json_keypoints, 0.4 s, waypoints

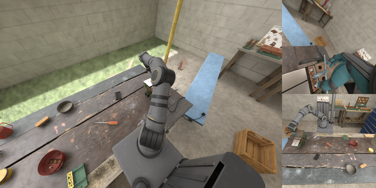R 377 -344 1016, 0 0 -100, -91 -42 0, 53, tips 12 7 104, 20 72 105, 5 72 105. Base. Head -38 52. Camera -1 110 1561, 49 -39 -78, -62 -78 0
{"arm": {"points": [377.2, -343.5, 1135.6, 410.0, -328.3, 1015.6, 344.2, -359.0, 1015.7], "thumb": [12.5, 6.8, 104.2], "index": [20.5, 72.1, 105.0], "middle": [5.3, 72.0, 105.2]}, "base": [0.0, 0.0, 0.000], "head": [-0.669, 0.899]}

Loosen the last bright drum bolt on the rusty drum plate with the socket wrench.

{"arm": {"points": [374.2, -345.2, 1135.8, 381.6, -309.6, 1015.8, 367.3, -380.9, 1015.8], "index": [20.5, 72.2, 105.0], "middle": [5.3, 72.1, 105.2]}, "base": [0.2, -0.1, 0.000], "head": [-0.667, 0.899]}
